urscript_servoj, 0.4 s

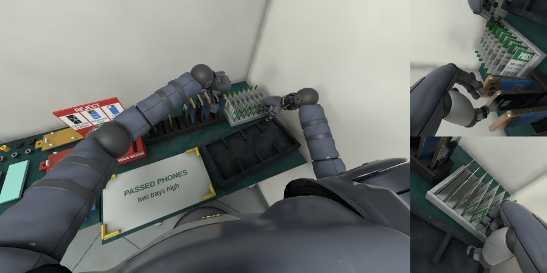R joints 0 34 17 102 45 -74 -16, 483 -435 98, 0 0 -100, 99 15 0, 18, tips 15 24 124, 15 70 125, 6 43 75, -10 40 67, -21 39 60. L joints 65 -10 -72 62 43 -51 -27, 603 -225 196, 54 4 -84, -6 100 1, 18, tips 15 -30 125, 24 -63 125, 7 -63 125, -10 -40 66, -21 -39 59. Torso joints 778. Base. Camera 115 -21 675, 50 -15 -85, -29 -96 0
servoj([-0.0035, 0.5960, 0.2981, 1.7724, 0.7858, -1.2834, -0.2838]) # right
rq_move(208) # right
set_thumb([0.015, 0.024, 0.124]) # right
set_index([0.015, 0.070, 0.125]) # right
set_middle([0.006, 0.043, 0.075]) # right
set_ring([-0.010, 0.040, 0.067]) # right
set_little([-0.021, 0.039, 0.060]) # right
servoj([1.1313, -0.1766, -1.2639, 1.0781, 0.7459, -0.8874, -0.4716]) # left
rq_move(208) # left
set_thumb([0.015, -0.030, 0.125]) # left
set_index([0.024, -0.063, 0.125]) # left
set_middle([0.007, -0.063, 0.125]) # left
set_ring([-0.010, -0.040, 0.066]) # left
set_little([-0.021, -0.039, 0.059]) # left
set_torso([0.778])
set_base([0.000, 0.000, 0.0000])

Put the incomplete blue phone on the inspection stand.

servoj([-0.0035, 0.5964, 0.2987, 1.7734, 0.7863, -1.2842, -0.2835]) # right
rq_move(207) # right
set_thumb([0.015, 0.023, 0.124]) # right
set_ring([-0.010, 0.040, 0.066]) # right
servoj([1.1630, -0.1679, -1.3915, 1.0161, 0.8176, -0.7651, -0.4461]) # left
rq_move(232) # left
set_thumb([0.015, -0.035, 0.125]) # left
set_index([0.024, -0.059, 0.125]) # left
set_middle([0.007, -0.058, 0.125]) # left
set_base([0.000, 0.000, 0.0001])
